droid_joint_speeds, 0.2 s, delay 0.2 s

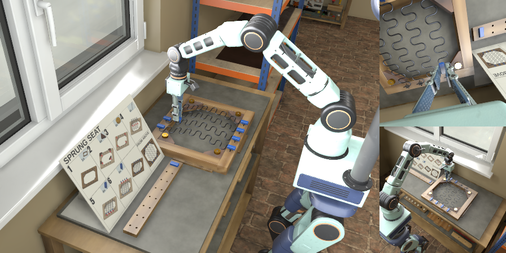R joints -6 49 -19 79 18 56 -17, 616 -59 146, -1 0 -100, 0 100 0, 15. Torso joints 413. Base. Camera 115 1137 1070, 28 -75 -60, -92 -38 5

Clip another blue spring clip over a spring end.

[0.41, 0.52, 0.05, -0.87, 0.01, 0.32, -0.16, 0.94, 0.000, 0.000, 0.000, 0.00]
